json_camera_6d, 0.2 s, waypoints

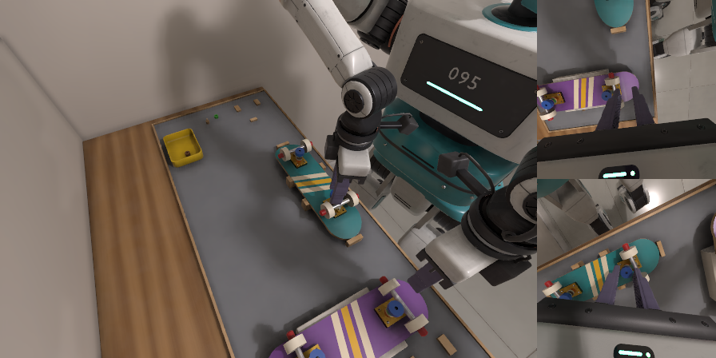R 153 30 599, 2 61 79, -11 79 -61, 28. L 255 162 430, 2 61 79, 90 -36 25, 23. Base. Camera 588, -2 -61 -79
{"right": {"position": [0.153, 0.030, 0.599], "rotation": [0.993, 0.080, -0.082, -0.114, 0.787, -0.607], "gripper": 0.028}, "left": {"position": [0.255, 0.162, 0.430], "rotation": [-0.434, -0.710, 0.555, 0.901, -0.355, 0.250], "gripper": 0.023}, "base": [0.000, 0.000, 0.000]}

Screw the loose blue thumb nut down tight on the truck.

{"right": {"position": [0.153, 0.030, 0.599], "rotation": [0.995, 0.065, -0.070, -0.094, 0.788, -0.608], "gripper": 0.037}, "left": {"position": [0.255, 0.162, 0.430], "rotation": [-0.434, -0.710, 0.554, 0.901, -0.355, 0.251], "gripper": 0.023}, "base": [0.000, 0.000, 0.000]}
